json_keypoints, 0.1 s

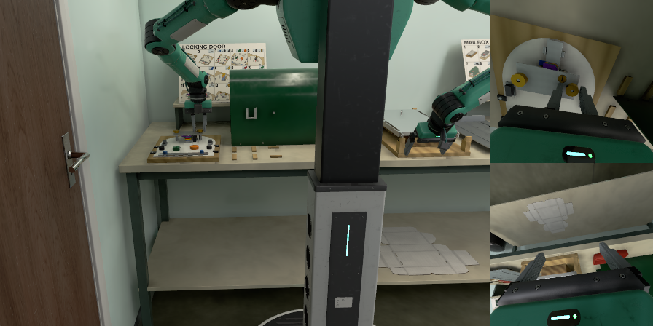R 200 -342 94, 59 0 -81, 0 100 0, 110. L 637 438 72, 0 0 -100, 4 -100 0, 33. Base. Camera -1178 273 532, 95 -1 -32, -2 -100 -1
{"right": {"points": [129.1, -341.8, 191.1, 199.7, -407.0, 94.2, 199.7, -277.0, 93.9]}, "left": {"points": [636.8, 438.3, 191.7, 638.2, 411.9, 71.8, 636.1, 464.6, 71.7]}, "base": [0.0, 0.0, 0.000]}

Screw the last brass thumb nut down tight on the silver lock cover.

{"right": {"points": [129.5, -341.9, 190.9, 200.1, -407.2, 94.0, 200.1, -277.2, 93.7]}, "left": {"points": [637.0, 438.1, 190.8, 639.4, 408.2, 70.8, 634.9, 467.9, 70.7]}, "base": [0.0, -0.2, -0.001]}
